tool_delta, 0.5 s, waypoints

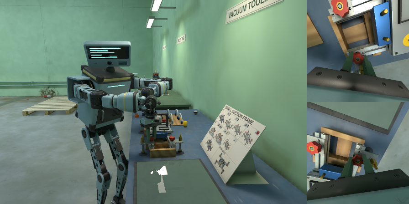R -15 429 1053, 0 100 -1, -82 -1 -57, 28. L -42 429 1402, 1 100 0, -43 0 -90, 28. Base. Camera 529, 0 20 98, 100 1 0

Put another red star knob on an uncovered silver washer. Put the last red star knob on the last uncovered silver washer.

R500500500500501607473 L500500500500500596472 B500500500
